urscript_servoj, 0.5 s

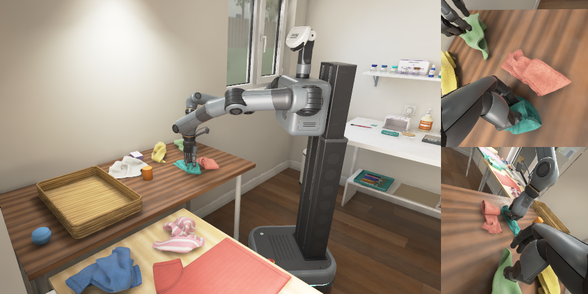R joints 29 49 -16 88 87 -84 -57, 584 -282 841, 0 1 -100, 22 98 1, 40, tips 17 18 124, 26 76 124, 6 75 125, -15 75 121. L joints 91 16 -116 49 -54 55 142, 561 -31 775, -12 52 -85, -18 82 53, 9, tips 16 -34 123, 25 -60 124, 6 -60 125, -14 -59 121. Torso joints 607. Base. Camera 511 1284 1378, -6 -93 -36, -100 6 2
servoj([0.5140, 0.8535, -0.2779, 1.5309, 1.5111, -1.4651, -0.9978]) # right
rq_move(148) # right
set_thumb([0.017, 0.018, 0.124]) # right
set_index([0.026, 0.076, 0.124]) # right
set_middle([0.006, 0.075, 0.125]) # right
set_ring([-0.015, 0.075, 0.121]) # right
servoj([1.5939, 0.2738, -2.0318, 0.8618, -0.9472, 0.9645, 2.4855]) # left
rq_move(232) # left
set_thumb([0.016, -0.034, 0.123]) # left
set_index([0.025, -0.060, 0.124]) # left
set_middle([0.006, -0.060, 0.125]) # left
set_ring([-0.014, -0.059, 0.121]) # left
set_torso([0.607])
set_base([0.000, 0.000, 0.0000])

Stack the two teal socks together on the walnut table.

set_ring([-0.015, 0.076, 0.121]) # right
servoj([1.4677, 0.5419, -1.8704, 1.1399, -0.9259, 0.6454, 2.3325]) # left
rq_move(191) # left
set_thumb([0.017, -0.027, 0.124]) # left
set_index([0.025, -0.066, 0.125]) # left
set_middle([0.006, -0.066, 0.125]) # left
set_ring([-0.014, -0.066, 0.121]) # left
set_base([0.000, 0.000, -0.0005])
